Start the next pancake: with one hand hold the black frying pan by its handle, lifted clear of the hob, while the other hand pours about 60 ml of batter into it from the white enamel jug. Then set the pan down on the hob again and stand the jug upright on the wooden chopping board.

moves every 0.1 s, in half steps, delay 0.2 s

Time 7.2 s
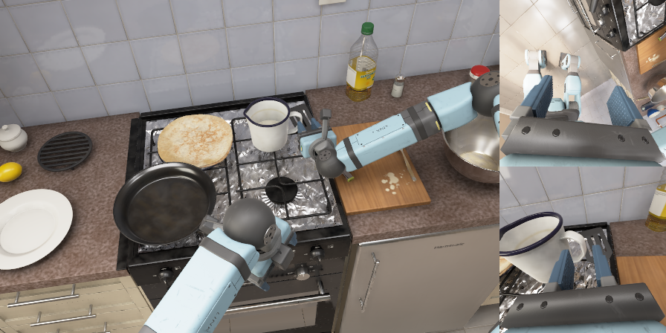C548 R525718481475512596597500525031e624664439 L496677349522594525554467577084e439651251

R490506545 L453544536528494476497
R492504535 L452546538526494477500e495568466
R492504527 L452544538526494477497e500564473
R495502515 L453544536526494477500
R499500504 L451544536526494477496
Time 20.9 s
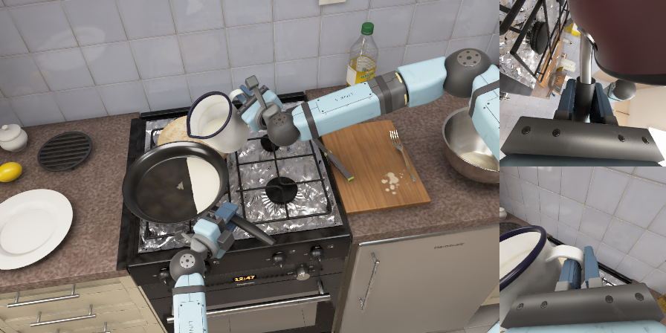C548 R488673467448506585579464550010e610645437 L473713403555503584486402512024e466720265

R607508524488520524500 L482536490
R609510527488520524500 L499538496503500505500
R607510524489520522500e576516501 L502532498
R606512522491520521500e577512497 L502524498503500503500
R604516520494520519500e573516494 L500518498
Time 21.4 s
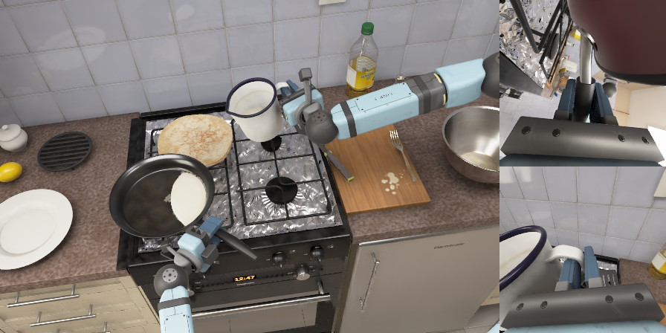C548 R517676474463506593592487537010e633651439 L466722400554503584485402513024e468723264

R604522520494520517500e576518491 L500512498503498503500
R604526520495520513500e574516488 L500506498503500505500
R605528516498520510500e571518485 L503502497503500505500
R603530515498520508500e565514484
R601536515498520508500
